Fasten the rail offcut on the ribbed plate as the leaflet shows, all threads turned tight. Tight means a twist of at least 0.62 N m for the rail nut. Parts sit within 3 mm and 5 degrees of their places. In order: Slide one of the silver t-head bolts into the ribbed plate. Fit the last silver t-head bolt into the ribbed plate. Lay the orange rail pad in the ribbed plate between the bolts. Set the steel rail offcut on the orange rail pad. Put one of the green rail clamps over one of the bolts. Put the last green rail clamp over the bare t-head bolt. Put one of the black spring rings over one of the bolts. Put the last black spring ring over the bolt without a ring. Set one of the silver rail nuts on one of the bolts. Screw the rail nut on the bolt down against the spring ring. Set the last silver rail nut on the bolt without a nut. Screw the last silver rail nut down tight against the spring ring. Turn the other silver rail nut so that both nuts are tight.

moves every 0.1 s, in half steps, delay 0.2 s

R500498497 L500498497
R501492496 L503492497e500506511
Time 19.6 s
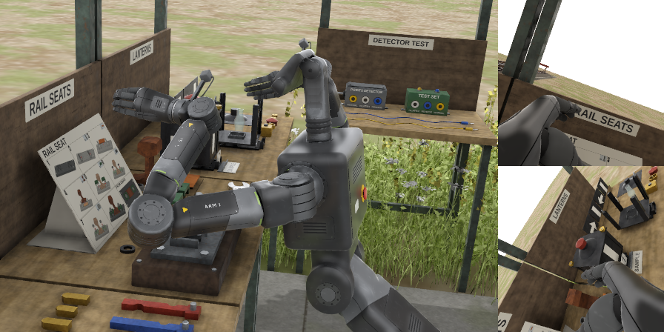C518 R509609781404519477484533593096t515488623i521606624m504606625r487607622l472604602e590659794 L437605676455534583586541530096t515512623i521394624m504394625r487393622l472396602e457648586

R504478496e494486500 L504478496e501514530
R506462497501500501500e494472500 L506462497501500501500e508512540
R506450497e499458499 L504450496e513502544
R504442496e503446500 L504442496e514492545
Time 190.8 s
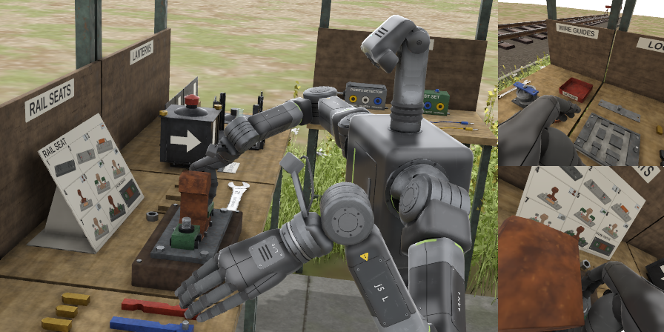C518 R479668679500600499416500555030t515523625i524567626m506568625r490540566l479540559e558609719 L497621471461577551579500561096t515512623i521394624m504394625r487393622l472396602e578651459

Rt502518495i498489497m499493497r500500497l500500497
Rt502520494i498488496m499491496
Ri498487497m499490497r500500497
R500500500500480500500r500500497l501501498
R500500500500444500500m500491497l501501498
R501500499500418500500r500500497l501501498
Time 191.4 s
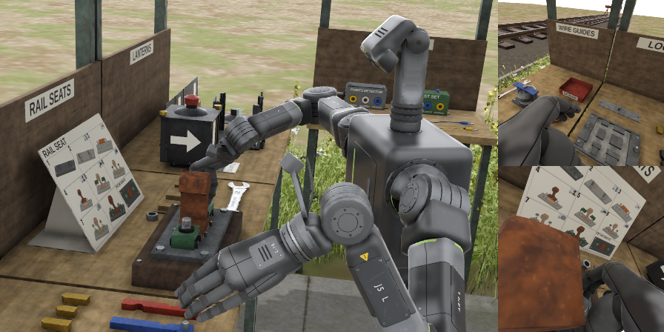C518 R479668679500600499415500553027t515525624i523566626m506567625r490540562l479540556e559609720 L497621471461577551579500561096t515512623i521394624m504394625r487393622l472396602e578651459

R501500499500412500500l500500498e554490506
R501500499500416500500t501519495i499487496r500501497l500500498
R501500499500420500500
R500500500500424500500l500501498
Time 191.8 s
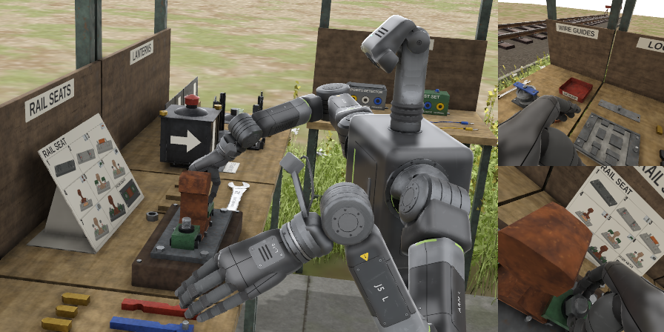C518 R479668679500600500400500500027t515525624i523567626m506567625r490540559l479541554e570606721 L497621471461577551579500561096t515512623i521394624m504394625r487393622l472396602e578651459

R500500500499426499500
R500500500500424500500r499501499
R499500501500422500500
R499500501500414500500
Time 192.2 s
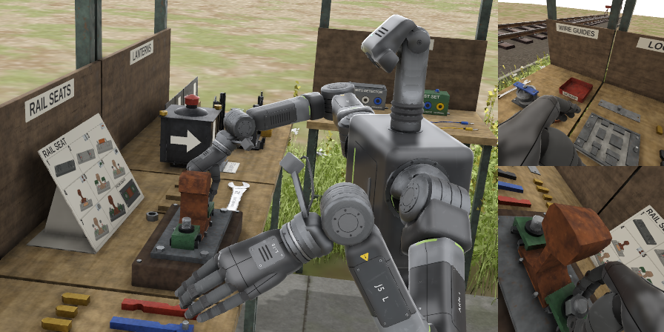C518 R480668679501600500412501453027t515525624i524566626m506566625r490541557l479541552e570606721 L497621471461577551579500561096t515512623i521394624m504394625r487393622l472396602e578651459

R497500500500408500500r500501499
R497500500500404500500
R499500501500412500500
R499500501500444500500e451504490
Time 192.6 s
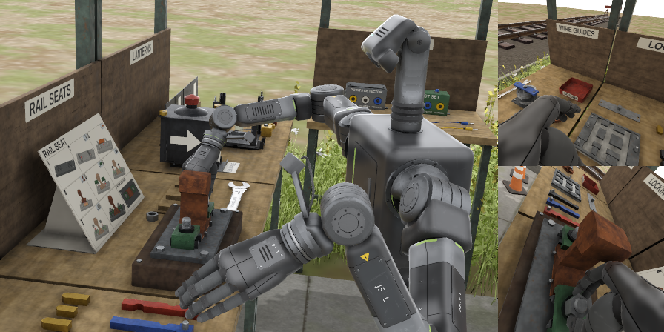C518 R480668679500600500454500411027t516525624i524566626m506566625r490542557l478542551e561608720 L497621471461577551579500561096t515512623i521394624m504394625r487393622l472396602e578651459

hold
hold
hold
R496500501
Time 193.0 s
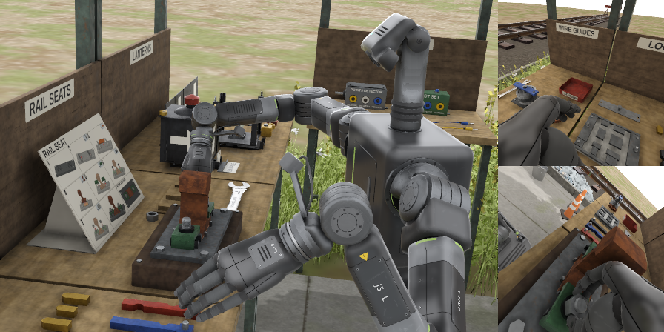C518 R479668679500600500494500400027t516525624i524566626m506566625r490542556l478542551e551609718 L496621471461577551579500561096t515512623i521394624m504394625r487393622l472396602e578650459

R492500503
R490500504
R490500504
Rt499520495r500501500
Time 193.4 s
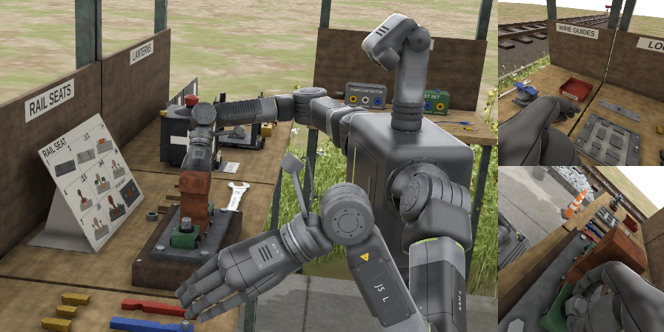C518 R479668679500600500494500400027t516525624i524566626m506566625r490542556l478542551e550609718 L497621471461577551579500561096t515512623i521394624m504394625r487393622l472396602e578650459

hold
hold
R492500503501508501500
R493502504501542501500
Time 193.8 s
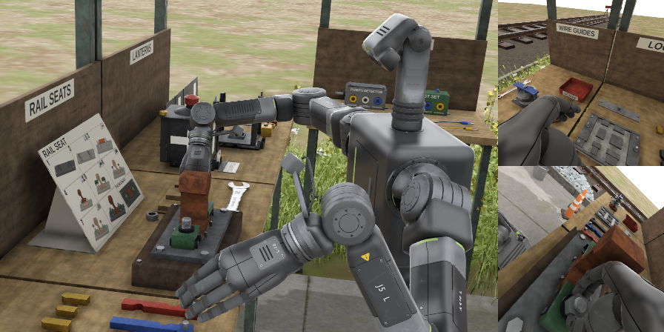C518 R478668679501600500494500400027t516525624i524567626m506567625r490543556l478542551e550610717 L497621471461577551579500561096t515512623i521394624m504394625r487393622l472396602e578650459

R494502503501578501500
R497502503500594500500
R497502503500596500500
R497502503499590501500e554494509
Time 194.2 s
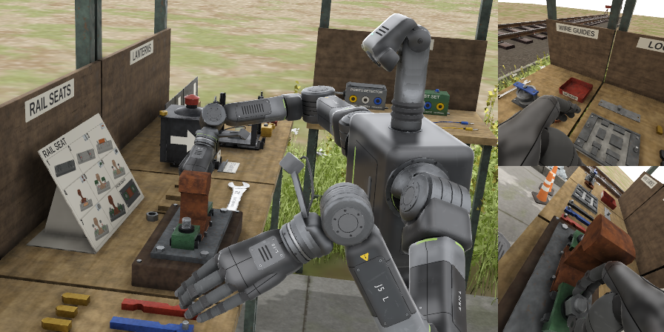C518 R478668679501600501458501409027t514525624i524566626m506567625r490543556l478542551e556608719 L497621471461577551579500561096t515512623i521394624m504394625r487393622l472396602e578650459

R497500503499582501500
R496500501500576500500
R497502500501574501500
R499502501501572501500
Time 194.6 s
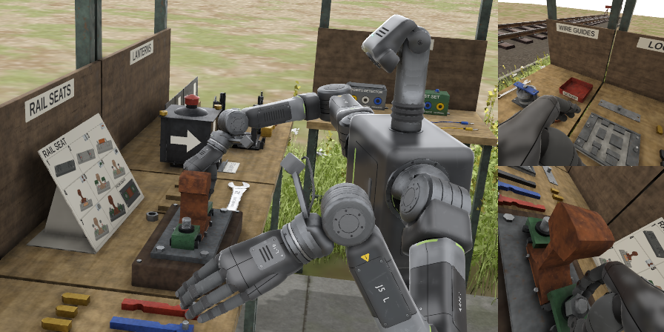C518 R478668679501600500413501451027t514525624i524566626m506567625r490543556l478542551e568607721 L497621471461577551579500561096t515512623i521394624m504394625r487393622l472396602e578651459

R499502501500576500500
R497502500500582500500
R497500500500588500500t504520494i498490497
R499500501500594500500
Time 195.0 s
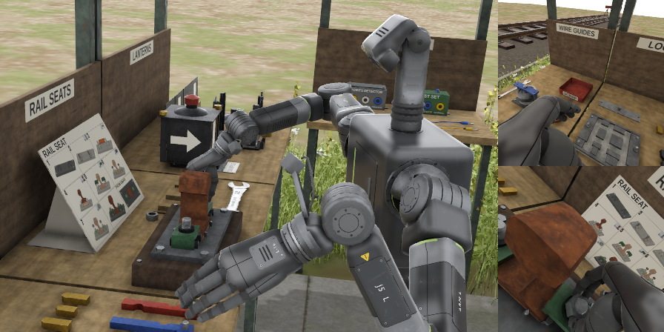C518 R478668679500600500401501512027t512525624i524565625m506567625r490543556l478542551e566606721 L497621471461577551579500561096t515512623i521394624m504394625r487393622l472396602e578650459

R499502501500600500500
R497502500500600500500t505520494e405518478
R497500500501602499500
R497500500501600499500e400508461
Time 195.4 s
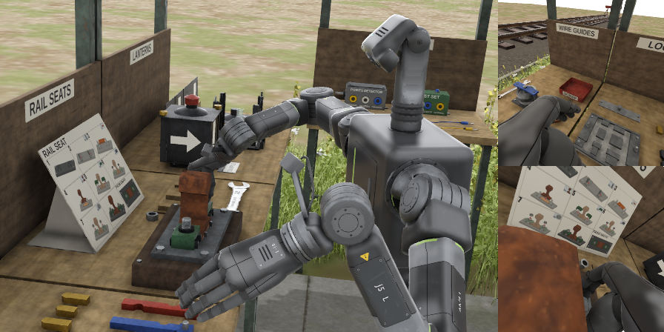C518 R478668679499600499432500573027t512524624i524565625m506567625r490543556l478542551e551610718 L497621471461577551579500561096t515512623i521394624m504394625r487393622l472396602e578650459

R499500499500592497500t505515497i499493498m500493498
R499500499500556497500t502504500i500498500m500498500
Rt501499500i500501500m500501500
Rt502499500i500502500
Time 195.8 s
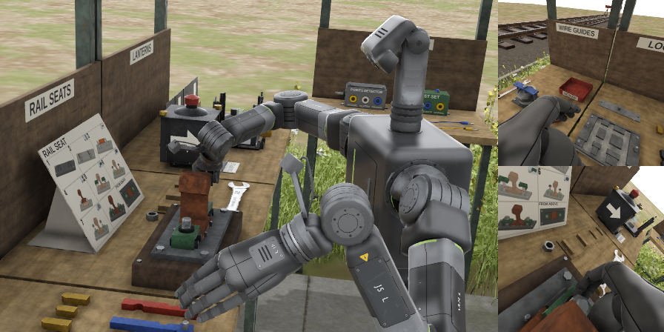C518 R478668680499600500485500599027t510524624i524564625m506568625r490543556l478542551e535612711 L496621471461577551579500561096t515512623i521394624m504394625r487393622l472396602e578651459

Rt502498500i500503500m500501500
Rt501498500i500503500m500502500
R499500499500500500500t502494500i500508500m500506500r500499502l500499501
Rt502494500i500510500m500509499
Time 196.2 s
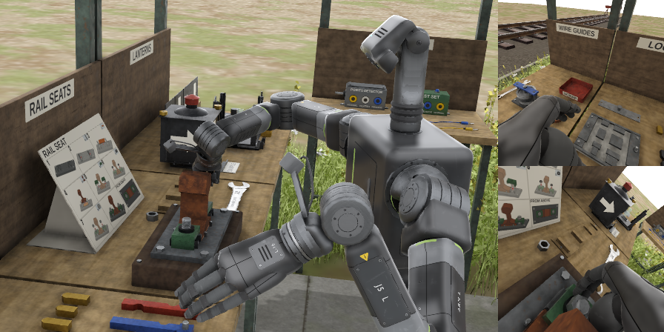C518 R478668680500600500487500599033t511521624i524567625m506570626r490543556l478542551e535612711 L497621471461577551579500561096t515512623i521394624m504394625r487393622l472396602e578651459

Rt503496500m500506500r500498506l500498505
Rr500499504l500499504
Ri499501500
Rr500500502l501500502
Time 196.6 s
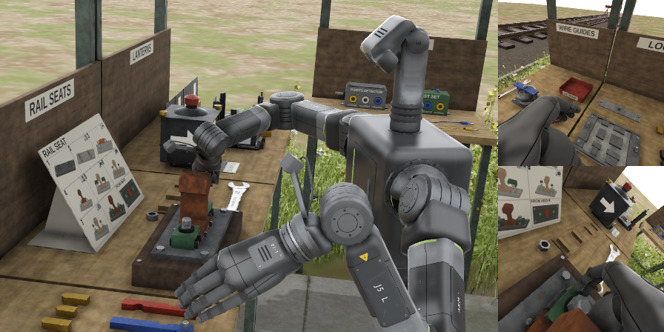C518 R477669679499600500487500599046t514516624i524577626m506578625r490541560l478540554e534612711 L496621471461577551579500561096t515512623i521394624m504394625r487393622l472396602e578651459

hold
Rr500500502l500500502
Rr500500502l500500502
Rr500500502
hold
R501496501r500499501l501500501
R501494501r500499501
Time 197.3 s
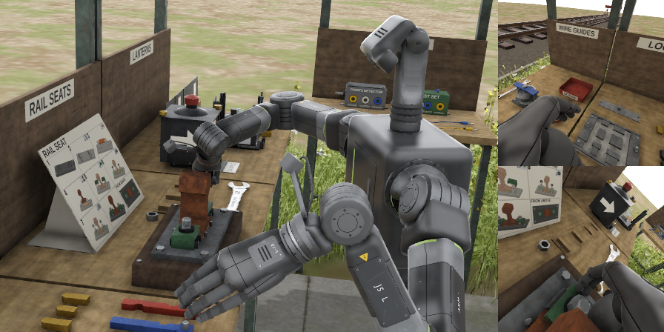C518 R477669679500600500487500599047t515516624i523577626m506578625r490541565l478539559e534612711 L496621471461577551579500561096t515512623i521394624m504394625r487393622l472396602e578651459

R500488503
R500478506
R499468510500494500500
R496460516500486500500
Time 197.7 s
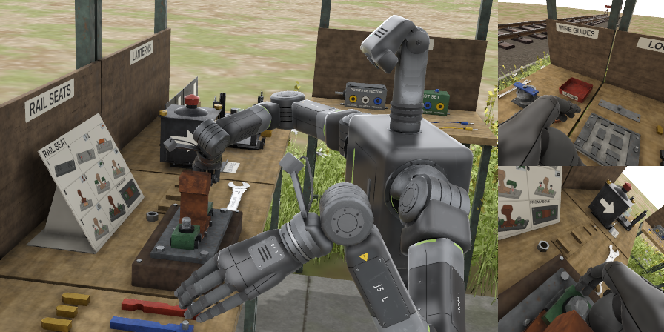C518 R478666680500600500487500599047t515516624i523577626m506578625r490540566l479539560e535611711 L496621471461577551579500561096t515512623i521394624m504394625r487393622l472396602e578651459

R490458518500476500500
R484458524500466500500
R477464528500458500500
R472472534500452500500
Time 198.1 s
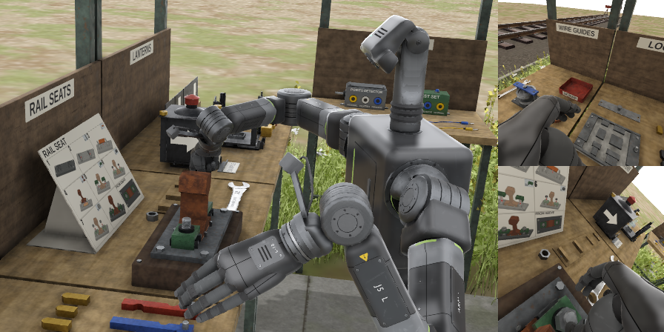C518 R476658684500600500470500595047t515516624i523577626m506578625r490540566l479539560e540609714 L496621471461577551579500561096t515512623i521394624m504394625r487393622l472396602e578651459

R469484537500448500500
R467496538501446501500
R466510537501446501500
R467520535500446500500
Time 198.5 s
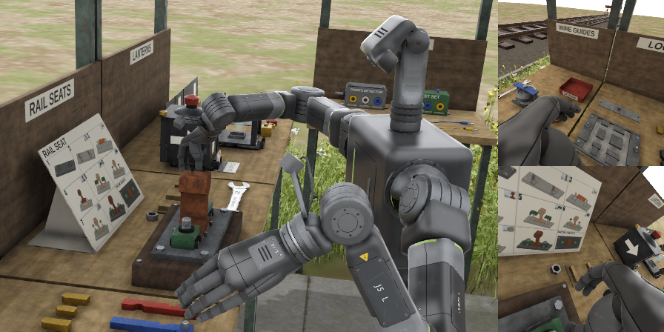C518 R470654690500600500441500581047t515516624i523577626m506578625r490540566l479539560e547608717 L497621471461577551579500561096t515512623i521394624m504394625r487393622l472396602e578651459

R470528535500446500500
R472534531500446500500
R474540528500448500500
R474542528500446500500
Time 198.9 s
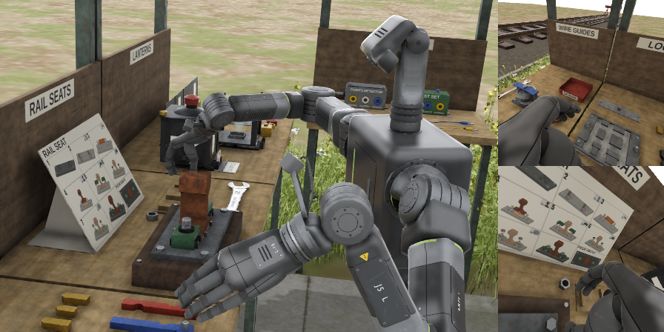C518 R463658698501600500415500552047t515516624i523577626m506578625r490540566l479539560e555608719 L497621471461577551579500561096t515512623i521394624m504394625r487393622l472396602e578651459

R477544525499446501500
R479546524499446501500
R480546523500448500500
R479546521500448500500
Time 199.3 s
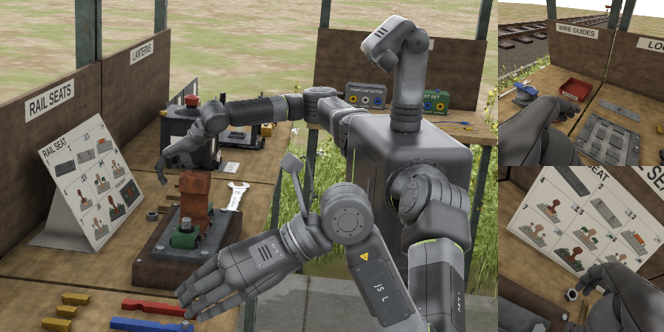C518 R458669704501600500401501510047t515516624i523577626m506578625r490540566l479539560e557609719 L497621471461577551579500561096t515512623i521394624m504394625r487393622l472396602e578651459

R482542518500452500500
R484536516501458501500
R489526511501468501500
R493518507500476503500
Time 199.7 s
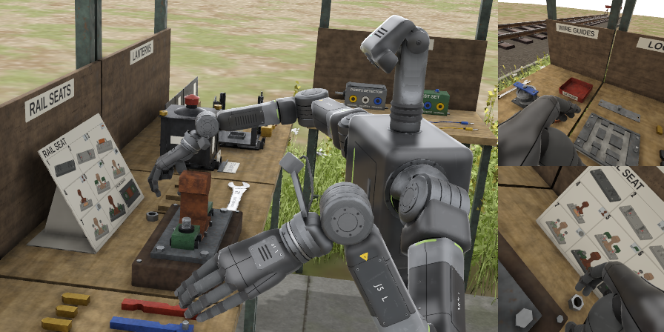C518 R454677708501600500402501479047t515516624i523577626m506578625r490540566l479539560e553611718 L496621471461577551579500561096t515512623i521394624m504394625r487393622l472396602e578651459

R496508501500486503500e486498497
R499502501
hold
hold
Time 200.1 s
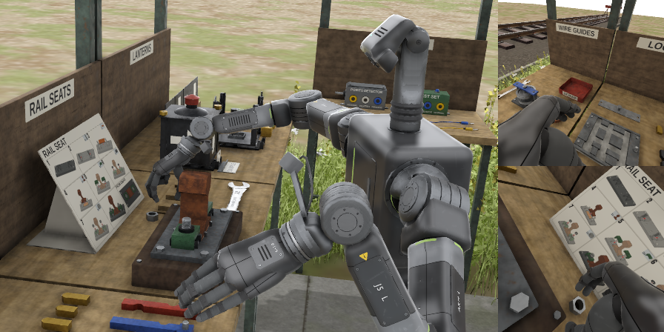C518 R452680710499600500406499465047t515516624i523577626m506578625r490540566l479539560e549611717 L496621471461577551579500561096t515512623i521394624m504394625r487393622l472396602e578650459

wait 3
R501498499
R503498497500500497500
hold
R500498500500500500500
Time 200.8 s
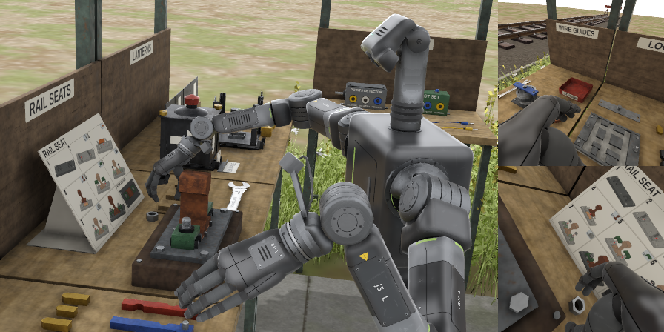C518 R453681710500600500406500465047t515516624i523577626m506578625r490540566l479539560e549611717 L496621471461577551579500561096t515512623i521394624m504394625r487393622l472396602e578650459

hold
R499500501
R492506503
R483514506
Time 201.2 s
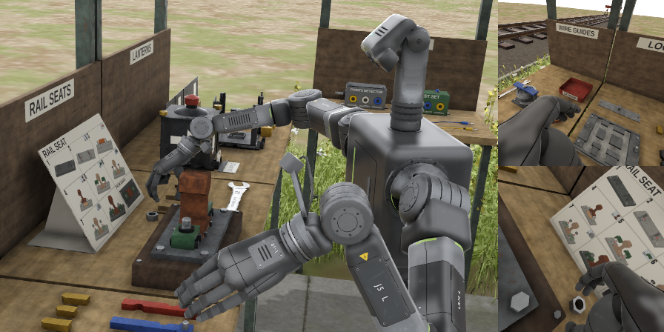C518 R453681710500600500406500465047t515516624i523577626m506578625r490540566l479539560e549611717 L496621471461577551579500561096t515512623i521394624m504394625r487393622l472396602e578650459

R469526511
R460536517
R460542517
R467542515
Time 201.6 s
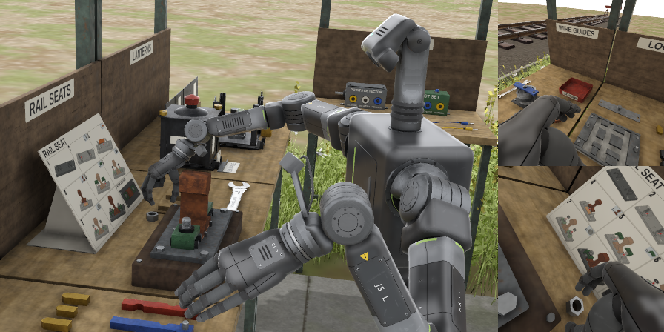C518 R447686712500600500406500465047t515516624i523577626m506578625r490540566l479539560e541614714 L497621471461577551579500561096t515512623i521394624m504394625r487393622l472396602e578650459

R480540508
R492536503t500503501i500496500m500496500
R499522501t500505501i500495500m500495500
R500512500t500505500i500495500m500495500
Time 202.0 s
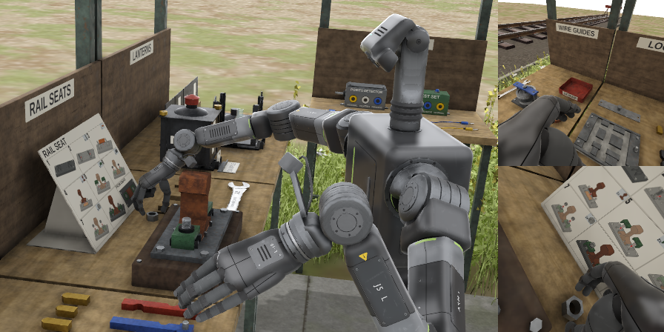C518 R442695714500600500406500465045t515516624i523577626m506577625r490540566l479539560e534620710 L496621471461577551579500561096t515512623i521394624m504394625r487393622l472396602e578650459

R500504500t500505500i500495500m500495500
Rt500505500i500495500m500495500
Rt500504500i500495500m500495500
Rt500505500i500495500m500495500
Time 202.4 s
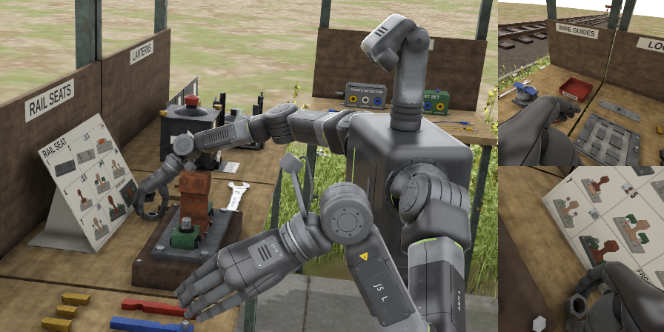C518 R442697715500600500406500465034t515522625i523571626m506571625r490540566l479539560e533621709 L496621471461577551579500561096t515512623i521394624m504394625r487393622l472396602e578650459

Rt500502500i500499500m500499500
Rt501510498i500496499m500497499r500500499l500500499
Rt502518495i499493498m500493497r500500497l500500497
Rt502522493i499490497m499491496
Rt502520494r500500497
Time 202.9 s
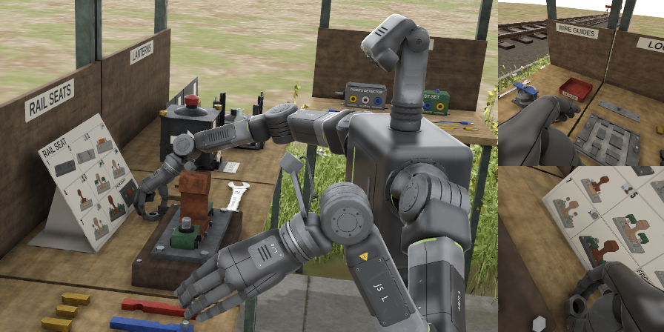C518 R442697715500600500406500465028t515525625i524568626m506568626r490540565l479539559e533621709 L496621471461577551579500561096t515512623i521394624m504394625r487393622l472396602e578650459

R500494500t502521494i499488497m499489496r500500497l501500498
R501490499l501501498
R501482499r500500497l501501498
R500472497499498501500r500500497l500500498
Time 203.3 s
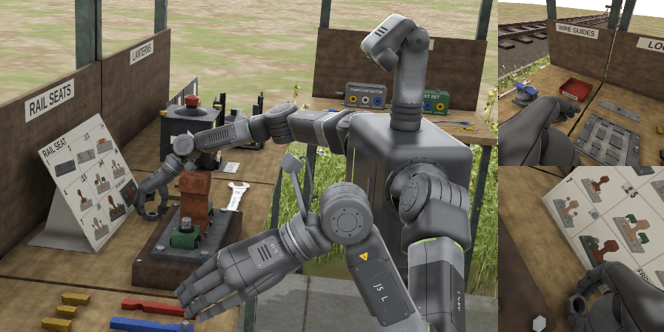C518 R442697715500600500406500465027t515526624i524568625m506568625r490540562l479539556e533621709 L496621471461577551579500561096t515512623i521394624m504394625r487393622l472396602e578650459

R501454493
R504438487500498500500r500501497l500500498
R509422480501496499500
R511408472500494500500
